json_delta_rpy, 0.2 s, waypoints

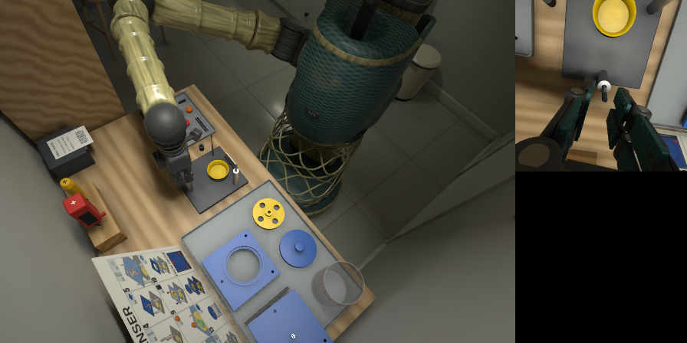R 704 -153 135, 0 0 -100, 39 92 0, 28. Camera 916 192 879, -42 -22 -88, -60 80 9

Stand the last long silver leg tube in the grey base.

{"arm": {"position": {"x": -0.5, "y": -1.1, "z": 28.7}}}
